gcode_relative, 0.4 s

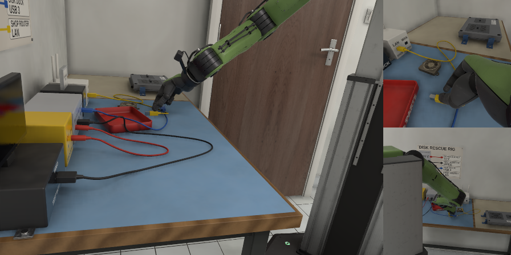R 317 -601 26, 48 -27 -83, -56 -82 -5, 0, tips 19 38 124, 16 59 126, 6 44 75, -10 40 67. Base. Camera 970 -15 268, -78 -53 -33, -58 81 10

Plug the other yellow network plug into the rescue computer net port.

G91 G1 X4.2 Y6.4 Z3.7 A0.0 B0.0 C0.0 S6.7
M100 (thumb) -3.0 -2.6 -0.4
